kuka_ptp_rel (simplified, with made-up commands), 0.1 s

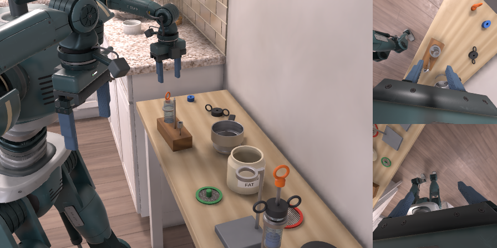R joints 134 55 -98 127 -53 98 -107, 293 -196 431, 0 0 -100, 0 -100 0, 110. L joints 83 126 -92 130 -92 81 -31, 185 487 220, 1 0 -100, 58 81 0, 56. Torso joints 459. Base. Camera 687 -806 847, -28 82 -51, 95 32 0

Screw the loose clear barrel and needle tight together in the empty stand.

R: PTP_REL {A1 0.07, A2 0.03, A3 0.05, A4 0.09, A5 0.07, A6 0.01, A7 0.08}
L: PTP_REL {A1 -0.38, A2 0.08, A3 -1.68, A4 -0.15, A5 -1.14, A6 -1.90, A7 0.93}
